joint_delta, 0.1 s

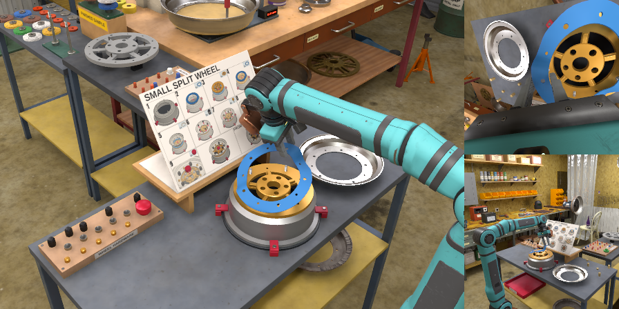R joints -19 -11 104 -22 92 -8, 530 76 176, 5 -38 -92, -46 81 -36, 33. Base. Camera -378 736 986, 70 -38 -60, -46 -89 2

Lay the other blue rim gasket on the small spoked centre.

R543512509562486449499 B500500500
